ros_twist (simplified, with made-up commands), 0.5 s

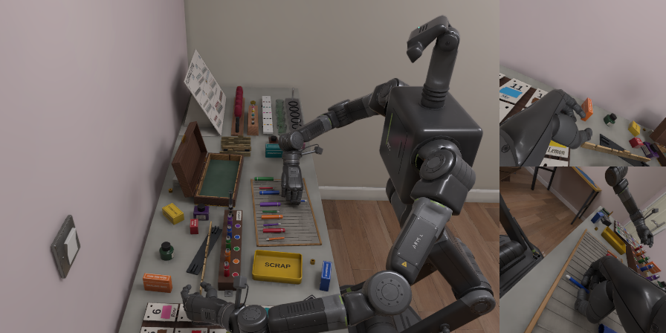R 333 -144 3, 0 6 -100, -6 100 6, 0, tips 18 35 107, 19 57 108, 6 43 74, -10 41 66, -21 39 60. L 631 334 94, 26 -90 -34, -96 -27 0, 12, tips 15 -28 125, 15 -66 125, 6 -43 74, -10 -41 66, -21 -39 60. Base. Camera 493 1087 980, 0 -83 -56, -100 -2 2

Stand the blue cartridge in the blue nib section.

right_twist: {linear: {x: 0.001, y: 0.000, z: -0.001}, angular: {x: -0.02, y: 0.01, z: 0.00}}
right_gripper: {position: 0.000}
right_thumb: {thumb_x: -0.001, thumb_y: 0.001, thumb_z: -0.003}
right_index: {index_x: 0.000, index_y: -0.004, index_z: -0.001}
right_middle: {middle_x: 0.000, middle_y: 0.000, middle_z: -0.005}
right_ring: {ring_x: 0.000, ring_y: 0.000, ring_z: -0.003}
right_little: {little_x: -0.001, little_y: 0.001, little_z: -0.004}
left_twist: {linear: {x: 0.000, y: 0.000, z: 0.000}, angular: {x: 0.00, y: 0.00, z: 0.00}}
left_gripper: {position: 0.011}
left_thumb: {thumb_x: 0.000, thumb_y: 0.000, thumb_z: 0.000}
left_index: {index_x: 0.000, index_y: 0.000, index_z: 0.000}
left_middle: {middle_x: 0.000, middle_y: 0.000, middle_z: 0.000}
left_ring: {ring_x: 0.000, ring_y: 0.000, ring_z: 0.000}
left_little: {little_x: 0.000, little_y: 0.000, little_z: 0.000}
cmd_vel: {linear: {x: 0.000, y: 0.000}, angular: {z: 0.000}}
